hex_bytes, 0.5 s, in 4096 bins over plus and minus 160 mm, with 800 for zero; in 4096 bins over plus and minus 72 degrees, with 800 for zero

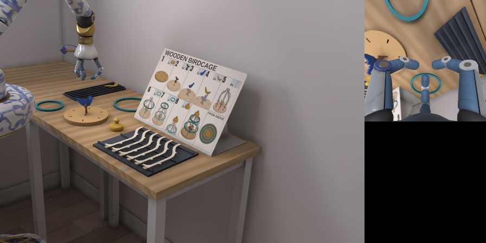R -365 569 1766, -1 100 -3, 46 3 89, 30, tips 0 -23 132, 20 11 132, -20 12 132. Base. Camera 1478, 2 38 92, 100 -6 0

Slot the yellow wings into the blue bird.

9169C086C7D8809707C94800800800800800800800800800800800800
